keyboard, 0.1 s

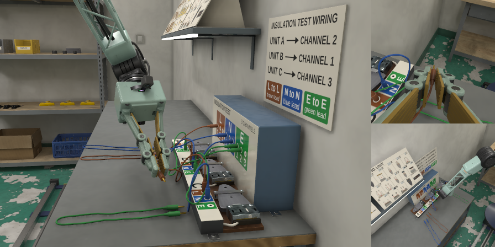R -60 272 700, 30 60 -74, -93 0 -37, 10. Base. Camera 404, 0 24 97, 100 -1 0

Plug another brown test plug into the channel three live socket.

> d2 r10 w20 q6 x5
